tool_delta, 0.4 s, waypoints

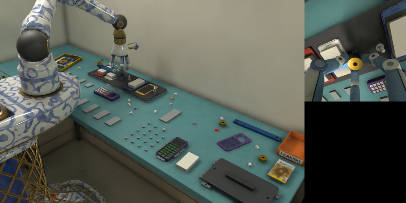R -149 648 1405, 0 100 0, -8 0 -100, 28, tips 0 -22 147, 20 11 146, -19 10 146. Base. Camera 1516, 1 51 86, 100 -2 0

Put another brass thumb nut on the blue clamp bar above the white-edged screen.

R501500500500500394508t500496499i503502500m497503500 B500500500
